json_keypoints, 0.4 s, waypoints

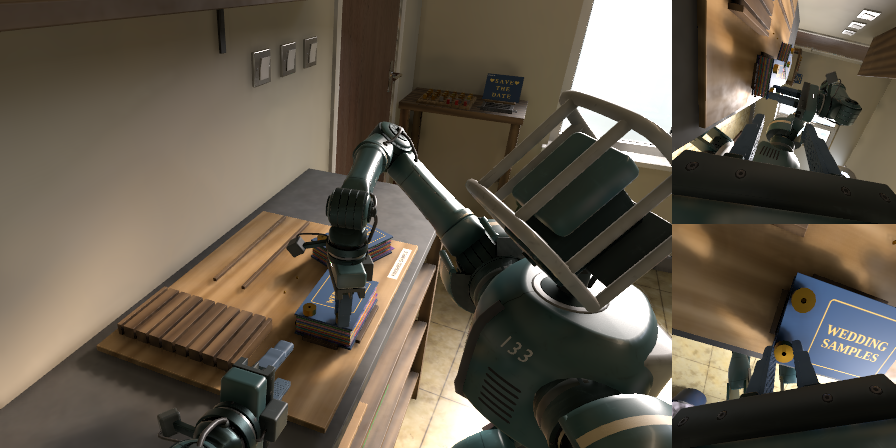R 330 -153 76, 1 1 -100, 9 -100 0, 22. L 433 38 138, -41 -90 -17, -7 -16 99, 50. Base. Camera 419 540 625, -9 -88 -47, -100 8 4
{"right": {"points": [329.0, -153.7, 196.2, 328.3, -131.9, 76.3, 332.0, -174.2, 76.1]}, "left": {"points": [481.9, 145.9, 158.3, 430.2, 32.9, 172.4, 435.2, 43.8, 103.3]}, "base": [0.0, 0.0, 0.000]}

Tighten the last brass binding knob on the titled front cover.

{"right": {"points": [328.2, -155.6, 195.2, 332.6, -137.3, 75.3, 324.1, -172.9, 75.2]}, "left": {"points": [481.7, 145.4, 158.8, 430.1, 32.4, 172.7, 435.0, 43.4, 103.6]}, "base": [0.0, -0.2, 0.000]}
